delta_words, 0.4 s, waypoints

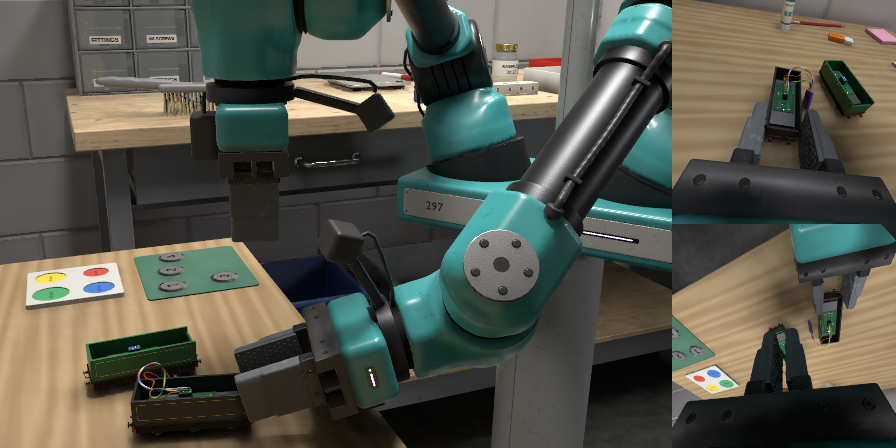R -68 184 582, 0 100 -1, 13 -1 -99, 8. L -64 290 510, -96 26 -14, -14 0 99, 34. Camera 329, 0 30 95, 100 0 0

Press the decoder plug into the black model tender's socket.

R right 4 up 9 away 10 tipaway 1 ccw 1 open 1 L left 3 down 2 near 5 tipaway 0 close 6
